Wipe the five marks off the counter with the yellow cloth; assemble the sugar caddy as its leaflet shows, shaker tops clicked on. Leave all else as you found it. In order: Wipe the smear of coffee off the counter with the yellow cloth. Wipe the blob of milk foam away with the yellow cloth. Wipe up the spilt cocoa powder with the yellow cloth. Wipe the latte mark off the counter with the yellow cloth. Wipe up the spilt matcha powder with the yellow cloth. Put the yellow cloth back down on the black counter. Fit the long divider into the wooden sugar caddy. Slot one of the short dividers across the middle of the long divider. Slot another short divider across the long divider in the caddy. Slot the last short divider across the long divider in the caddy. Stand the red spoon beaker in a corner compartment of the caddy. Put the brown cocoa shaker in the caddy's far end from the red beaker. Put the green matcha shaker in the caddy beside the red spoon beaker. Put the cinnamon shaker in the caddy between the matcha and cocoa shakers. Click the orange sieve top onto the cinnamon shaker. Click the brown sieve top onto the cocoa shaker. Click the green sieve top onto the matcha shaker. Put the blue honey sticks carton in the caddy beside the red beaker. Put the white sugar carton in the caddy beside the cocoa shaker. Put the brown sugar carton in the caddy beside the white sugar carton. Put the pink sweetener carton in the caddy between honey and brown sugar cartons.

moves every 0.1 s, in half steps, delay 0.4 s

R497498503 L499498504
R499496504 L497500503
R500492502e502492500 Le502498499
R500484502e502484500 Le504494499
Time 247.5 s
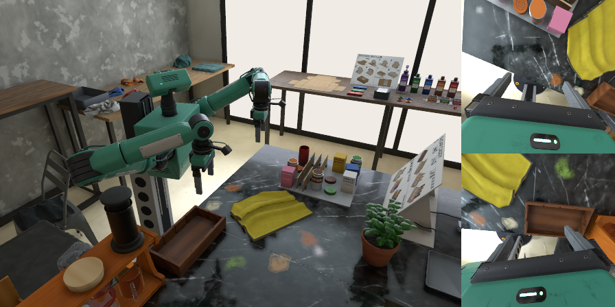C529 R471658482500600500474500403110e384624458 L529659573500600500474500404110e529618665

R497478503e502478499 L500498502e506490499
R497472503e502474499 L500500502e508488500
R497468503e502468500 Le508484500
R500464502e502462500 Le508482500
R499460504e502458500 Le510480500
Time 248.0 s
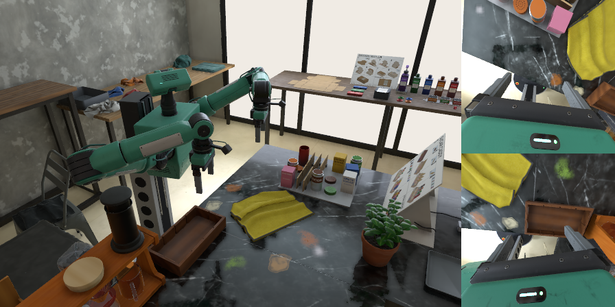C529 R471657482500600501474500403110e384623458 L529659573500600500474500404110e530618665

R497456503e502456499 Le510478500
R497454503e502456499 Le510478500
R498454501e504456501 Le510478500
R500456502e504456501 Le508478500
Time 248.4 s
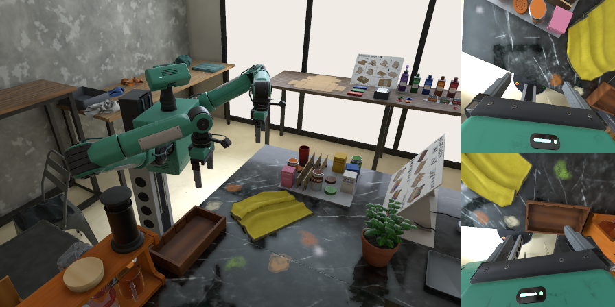C529 R471651482500600501474500403110e384617458 L529659573500600500474500404110e531614665

R499456504e504456501 Le509480498
R499458504e502456500 Le509480498
R497462503e502460499 L499498504e509480498
R498466501e502464499 Le507482498
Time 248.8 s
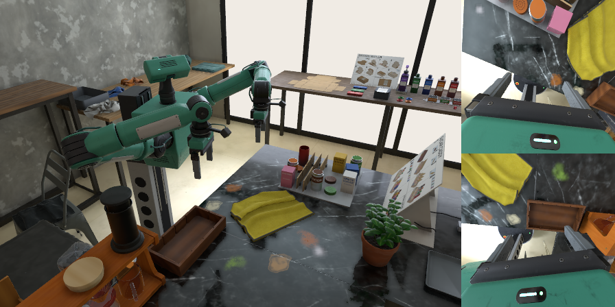C529 R471642482500600500474500403110e384608458 L529659573500600500474500404110e533609666

R498470501e502472500 L500498502e505486497
R497476503e504478501 L500496502e505490497
R499482504e504482501 Le502494499
R499490504e504488501
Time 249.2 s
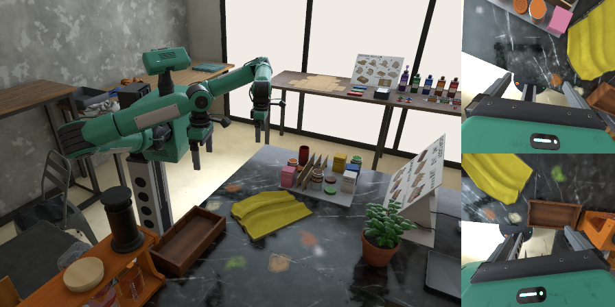C529 R471633482500600500474500403110e384599458 L529660573500600500473500404110e535604666

hold
hold
hold
B500500497
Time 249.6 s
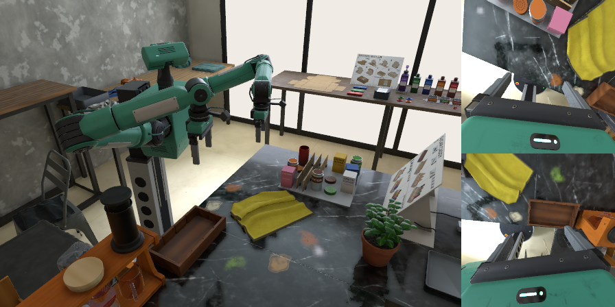C529 R471629482500600500474500403110e384595458 L529659573500600500473500404110e535602666

R497496503 B501500490
B503500478
B505499466
B506499455
B507498445
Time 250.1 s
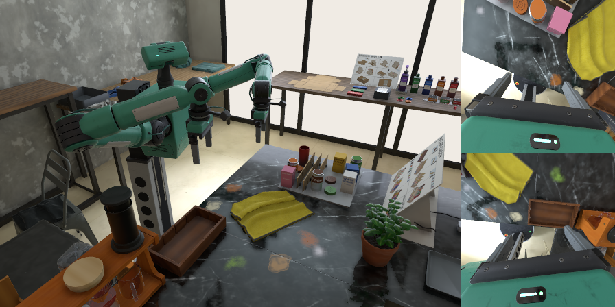C529 R471629482500600500474500403110e384594458 L529659573500600500473500404110e536602666

B508498436
B509498429
B509498424
B510498420
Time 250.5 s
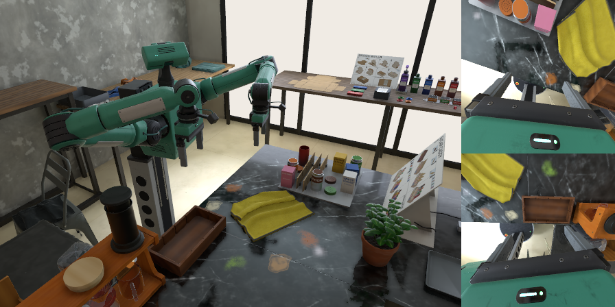C529 R461628476500600500465500406110e372594460 L527659562500600500465500406110e542602653

B510498418
B510498418
B510497420
B510497423
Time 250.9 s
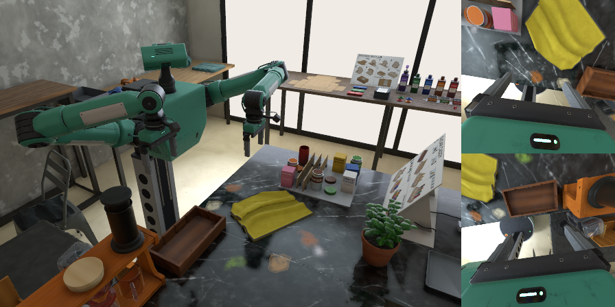C529 R436628466500600501447501415110e346594468 L518659537500600500447500415110e551601624

B509498429
B508498436
B506499445
B505499454
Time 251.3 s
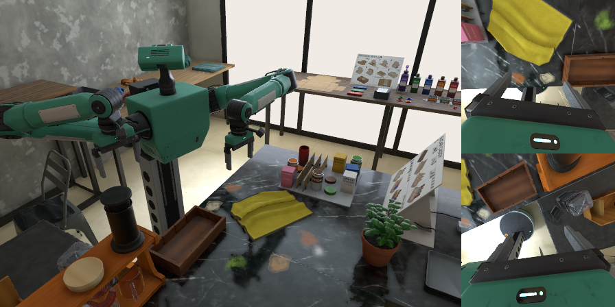C529 R406628461500600500429501430110e318594485 L501659511500600500429500430110e554601588

B504499465
B503499477
B502500489
hold
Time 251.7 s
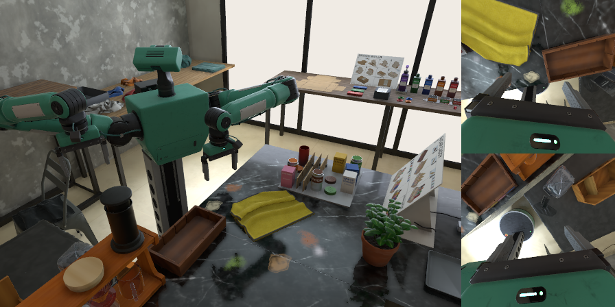C529 R380628463500600500417501444110e299594502 L484659494500600500417500445110e550601560

hold
hold
hold
hold
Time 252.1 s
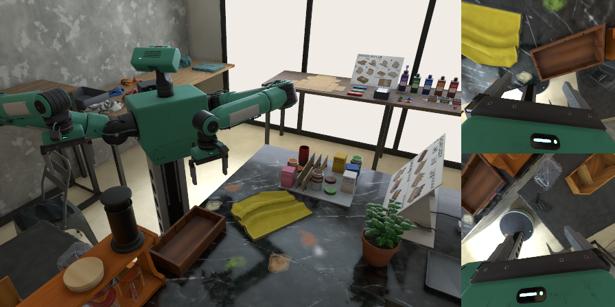C529 R370629464501600500413501451110e293594510 L476659488500600500413500451110e547601549

hold
hold
hold
hold
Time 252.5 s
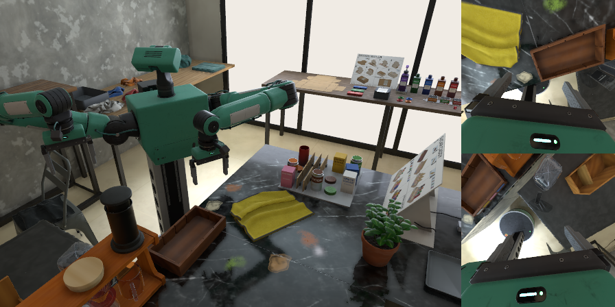C529 R371628465500600500413500450110e293594510 L477659488500600500413500451110e547601549

hold
L522512510500500500480
L545528517
L570544527
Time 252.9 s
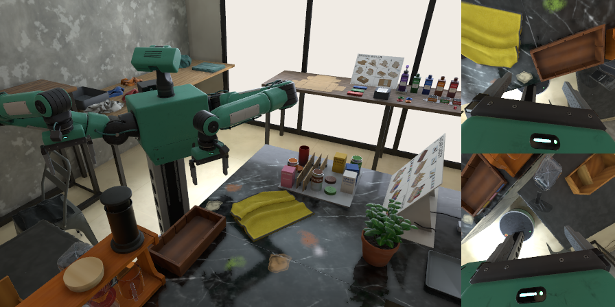C529 R371628465500600500413500450110e293594510 L477659488500600500413500451110e547601549

L585552531
L590556534e558536557
L589556532e552532558
L587556532
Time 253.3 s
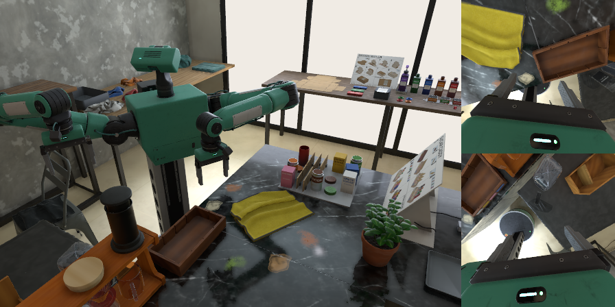C529 R371629464500600500413501450110e293594510 L481662489500600500413500451090e550604551

L589558532
L588556534
L591556533
L589556532e534532564
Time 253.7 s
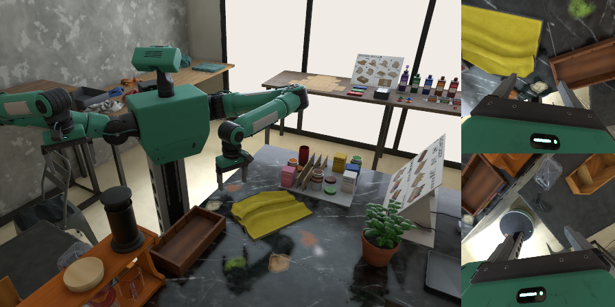C529 R371628465500600500413500450110e293594510 L498674496500600500413500451090e562611563

L585554531e527530558
L570544527e521526548
L551532521e514520534
L528516511e506510516
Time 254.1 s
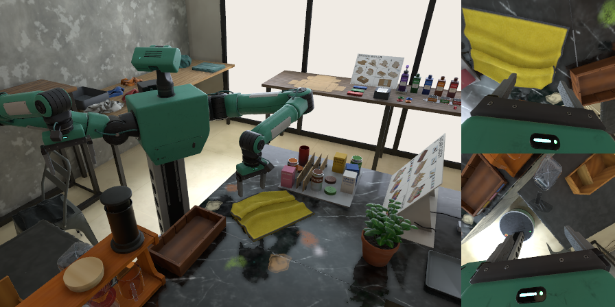C529 R371628465500600500413501450110e293594510 L517686502500600500413500451090e572619576

L509506504e501500504
Le499496498
hold
hold
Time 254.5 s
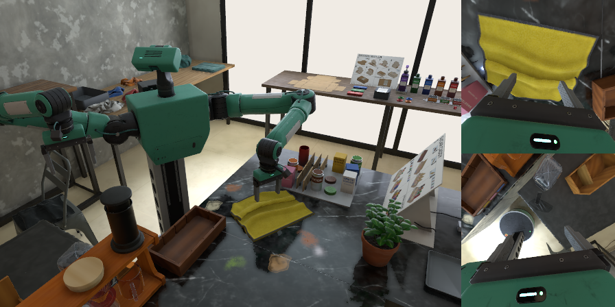C529 R371628465500600500413500450110e293594510 L531695507500600500413500451090e576624587

hold
L501498504
hold
hold
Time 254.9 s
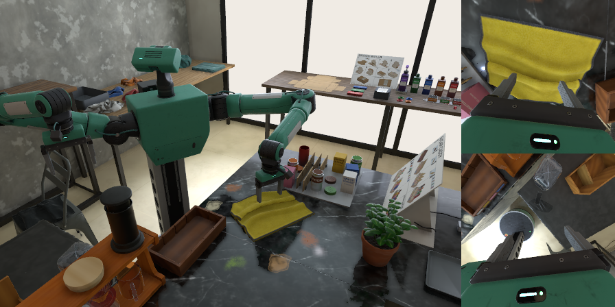C529 R371628465500600500413500450110e293595510 L533696507500600500413500451090e576624588

hold
L500518502
L500538502
L500554502
L500556502
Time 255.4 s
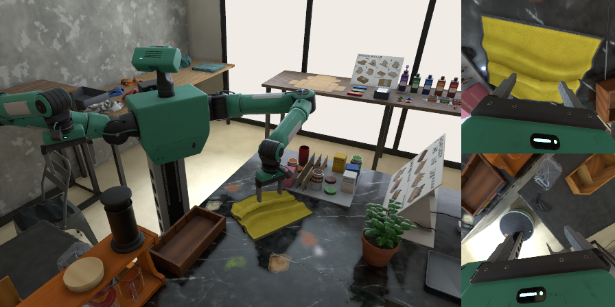C529 R371628465500600500413500450110e293595510 L533696508500600500413500451090e577624588

L500550502
L501536502
L501528502
L501522502
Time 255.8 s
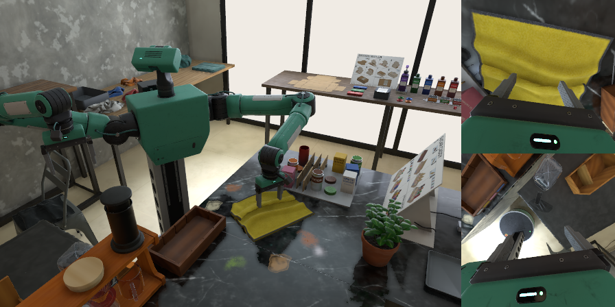C529 R371628465500600500413500450110e293595510 L533705508500600500413500451090e577627587

L500514502
hold
hold
hold
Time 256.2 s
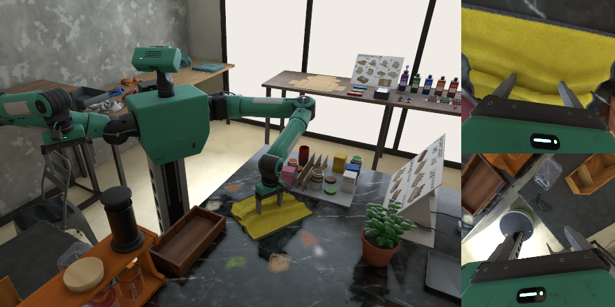C529 R371628465500600500413500450110e293595510 L533713508500600500413500451090e577631586

L500502502
L500506502
L501506502
hold
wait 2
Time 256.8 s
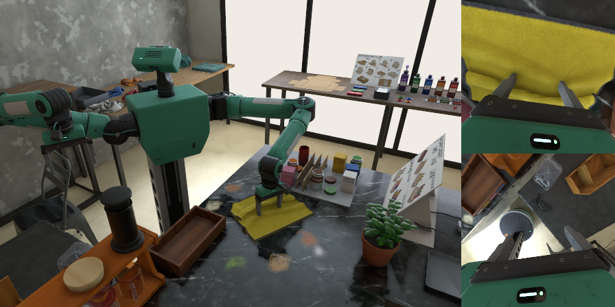C529 R371628465500600500413500450110e293595510 L533714508500600500413500451090e576633585

L501502504500500500490
L499502504500500500490
L500502502500500500490
L500502502500500500490
hold
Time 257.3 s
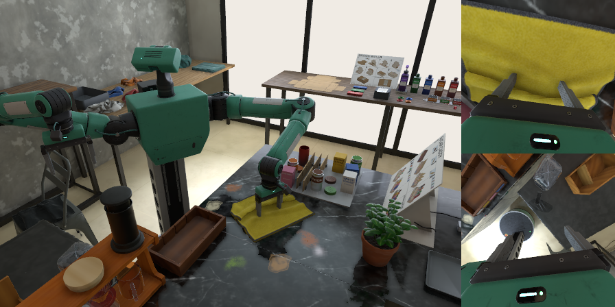C529 R371628465500600500413500450110e293594510 L533714508500600500413500451090e576633585

hold
hold
hold
hold
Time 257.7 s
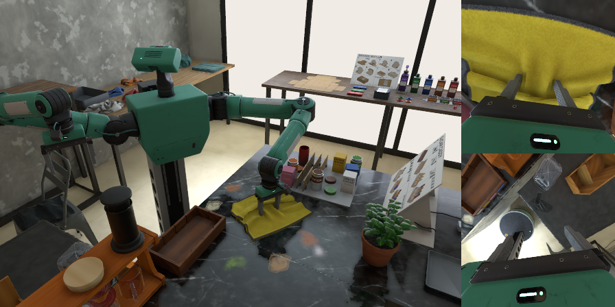C529 R371628465500600500413500450110e293594510 L533714508500600500413500451070e576633585

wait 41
L501502504500500500490
L501502504500500500490
L501502502500500500490
L501502502500500500490
L500502502500500500490
L499502504500500500490
L499502504500500500490
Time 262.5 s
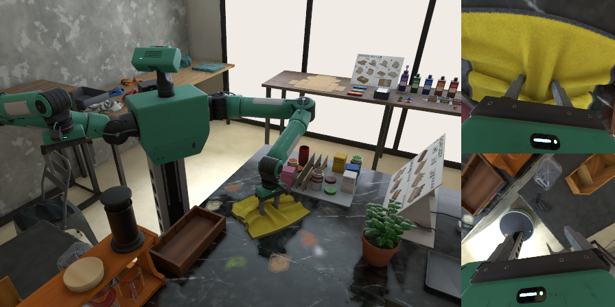C529 R371628465500600500413500450110e293594510 L533714508500600500413500451054e577633585

L501502504500500500490
L501502502500500500490
L501502502500500500490
L501502502500500500490
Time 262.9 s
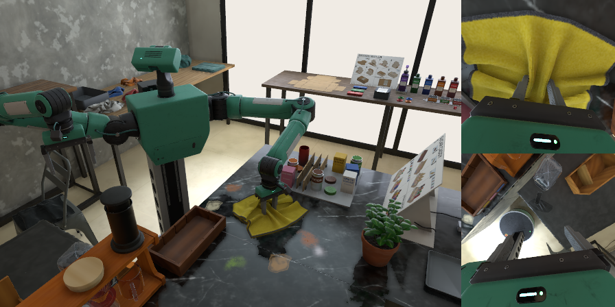C529 R371628465500600500413500450110e293594510 L533714508500600500413500451034e576633585

L499502504500500500490
L499502504500500500492
L501502504500500500494
L501502502500500500495
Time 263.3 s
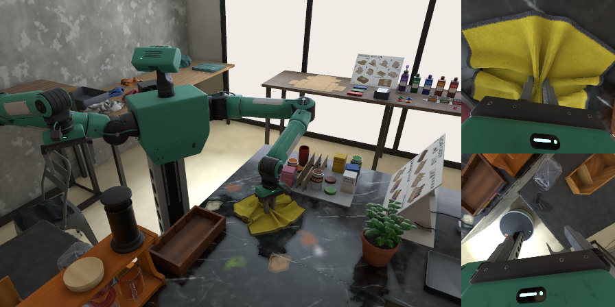C529 R371628465500600500413500450110e293594510 L533714508500600500413500451015e577633585

L501502502500500500495
hold
hold
hold
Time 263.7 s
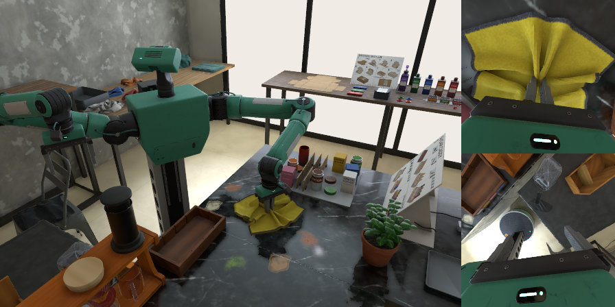C529 R371628465500600500413500450110e293594510 L533714508500600500413500451008e577633585

L501476504
L501444504e499470504
L500410502
L499394504
L499384504
L499384504e496454509
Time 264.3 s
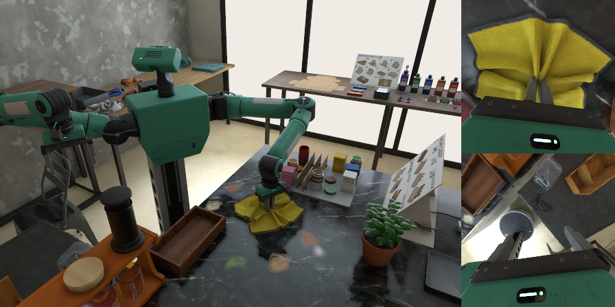C529 R371628464500600500413500450110e293594510 L533711508500600500413500451008e577632586

L496386509e494452509
L487394519502500500500e492452508
L462426546510500502500e494466507
L439462574517500504500e495478503
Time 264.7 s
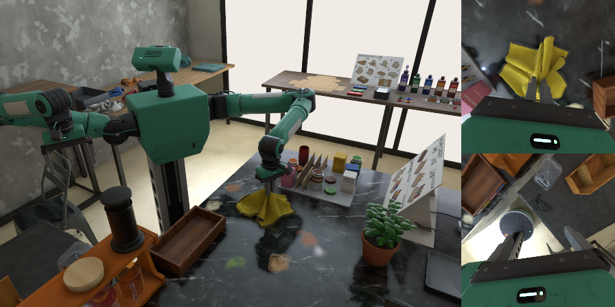C529 R371628465500600500413500450110e293594510 L533690508500600499413500451008e577623589

L427488589522500503500e496486499
L423498594524500504500e497490497
L423500594521500505500e497492497
L423500594521500505500e496492493
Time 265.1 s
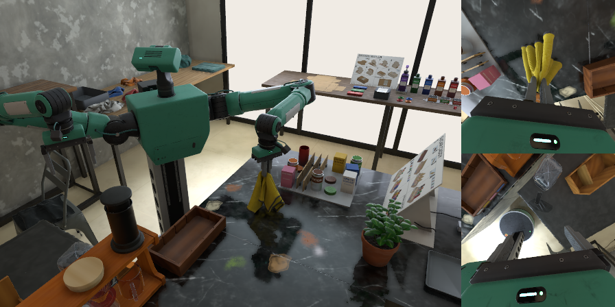C529 R371628465500600500413500450110e293594510 L527671514499600503413501451008e576614591

L421502594521500505500e495492486
L424506593521500505500e493494480
L433528580519500505500
L447546565516500504500
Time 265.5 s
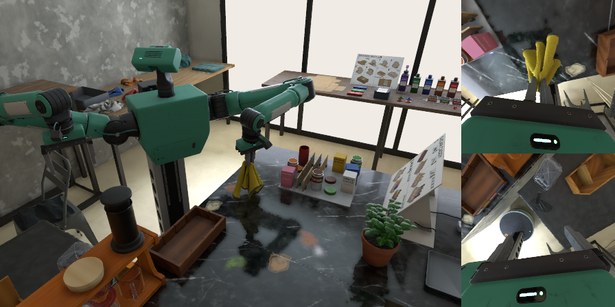C529 R371628465500600500413500450110e293594510 L512670532496598518413505452008e575612592

L469540542
hold
hold
hold
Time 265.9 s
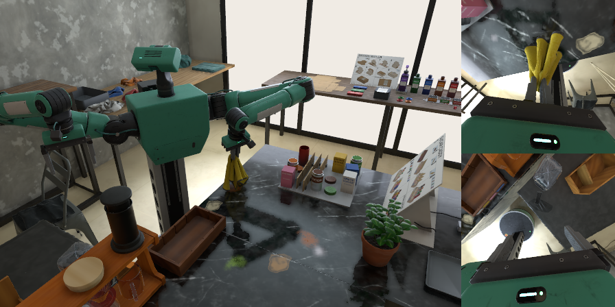C529 R371628465500600500413500450110e293594510 L497674549493595531412509453008e574610589

hold
hold
L501546506
L500592510e504544483
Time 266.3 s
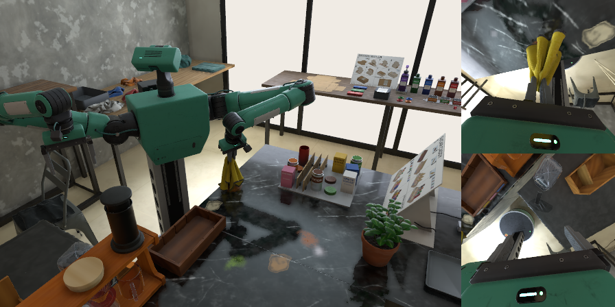C529 R371628465500600500413500450110e293594510 L494678553492594533412510453008e574613587

L499614514e503552478
L500608510
L498594510
L500574508
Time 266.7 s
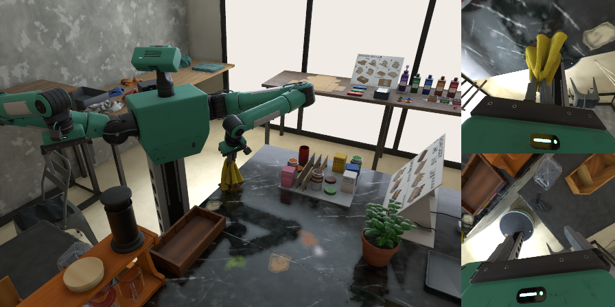C529 R371628465500600500413500450110e293594510 L494684553492594533412510453008e574615586

L506556508
L512544511
L512526534
L507518557e509510531
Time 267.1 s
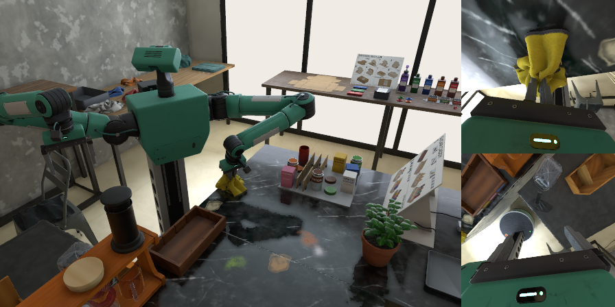C529 R371628465500600500413500450110e293594510 L494705555492594534412510453008e575626582

L477518544e496508485
L446518509
L445518464502500499500
L467516432
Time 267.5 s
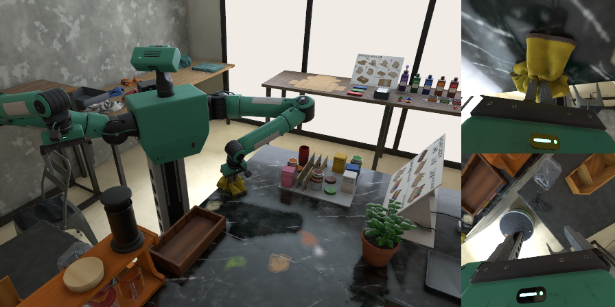C529 R370629464501600500413501450110e293594510 L495710558492594533412509453008e576631584

L512516427
L549516442e507498514
L577516480e526496556
L582516520e529498575
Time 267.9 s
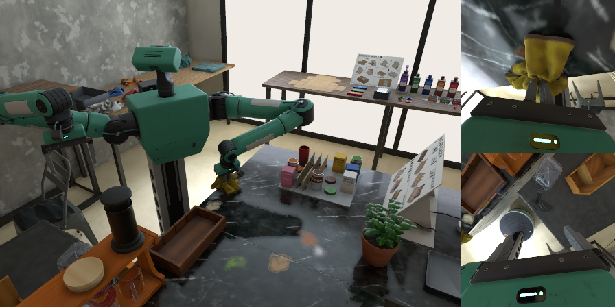C529 R371628465500600500413500450110e293594510 L487710557493594534412511453008e573632575

L558516559
L526518580
L481518578
L446518559
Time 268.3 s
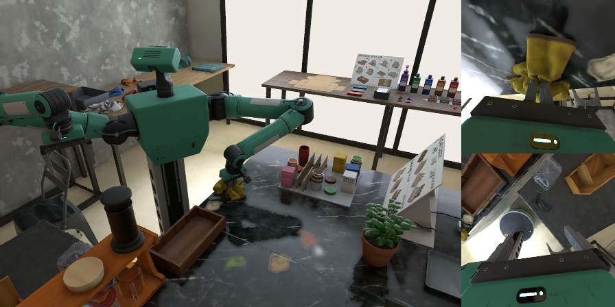C529 R371629465500600500413501450110e293594510 L496710548492594534412509453008e573631577

L427516521e473516417
L427516480e465512399
L454518445
L489516427
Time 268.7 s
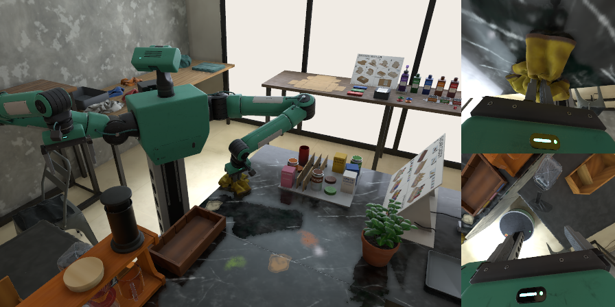C529 R371628465500600500413500450110e293594510 L498710561493594533412510453008e578631590

L535516434
L568518459
L580516501
L572516542e533496584
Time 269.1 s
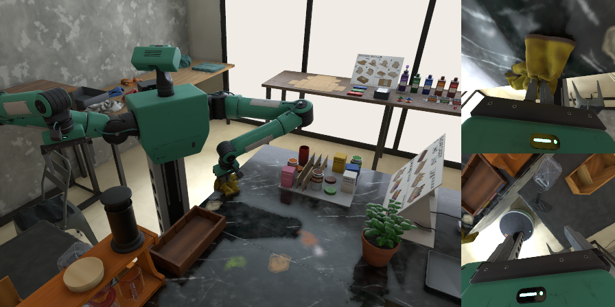C529 R371628465500600500413500450110e293594510 L486710555493594535412511453008e572632573

L542518574e525502574
L502518585e516508545
L460518571e498516489
L432518541e484516438
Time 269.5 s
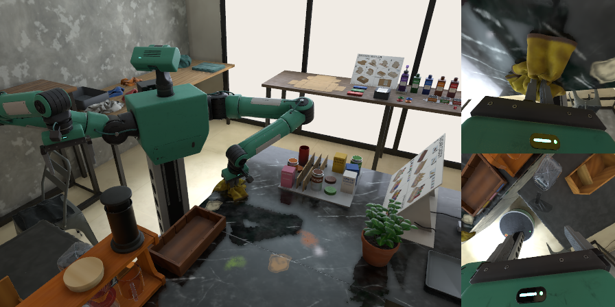C529 R371628465500600500413501450110e293594510 L498710549492594533412509453008e574632579

L425516496
L436516460
L473516434
L514516427
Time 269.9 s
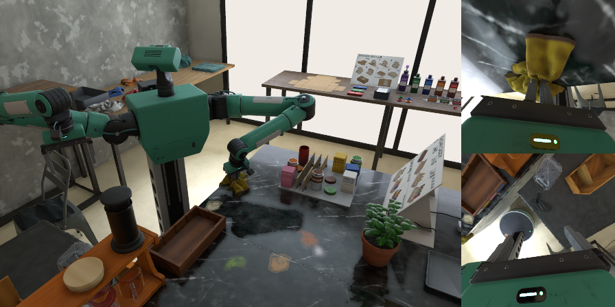C529 R371628465500600500413500450110e293594510 L496710562493594533412510453008e578631589

L554516447
L577516480e526494556
L574518524
L554516556
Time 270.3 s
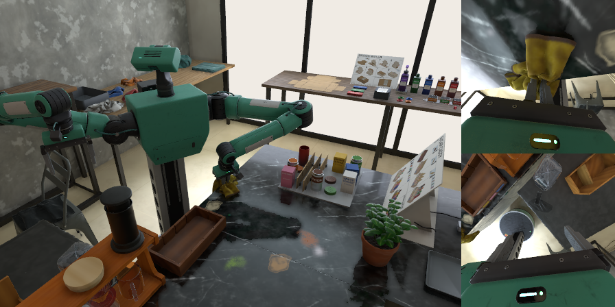C529 R371628465500600500413501450110e293594510 L487710553493594535412510453008e571632572

L517516566
L486518556
L481518536
hold
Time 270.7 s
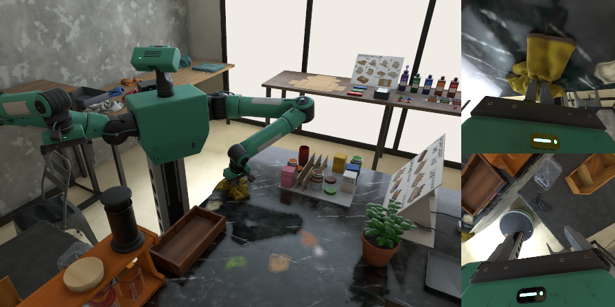C529 R371628465500600500413501450110e293594510 L499710550492594533412509453008e575631582

hold
hold
hold
hold
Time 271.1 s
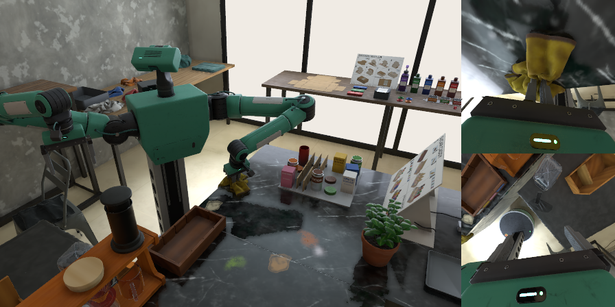C529 R371628465500600500413501450110e293594510 L498710558493594533412510453008e577632587

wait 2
L484512488500500500500
L466508461496500499500e479502435
L451508430483500496500e469494414
L443508412468500494500e462492412
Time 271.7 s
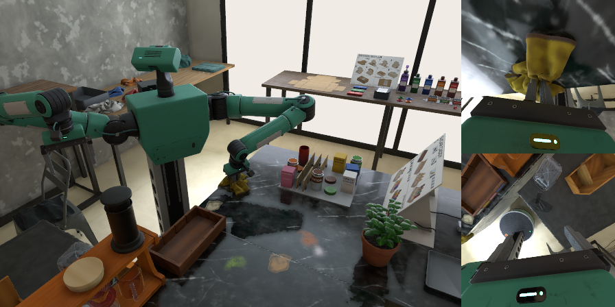C529 R371628465500600500413500450110e293594510 L498710558493594533412510453008e577632588

L439508405461502492500
L439506405459502492500
L440508409466502494500
L445510414478500497500
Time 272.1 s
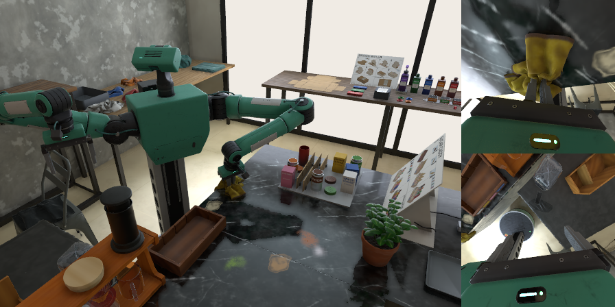C529 R371628465500600500413500450110e293594510 L491710549495596526412508452008e574631577

L448512417490500500500
L454514421
L483512434e473508467
L519512455e497502497
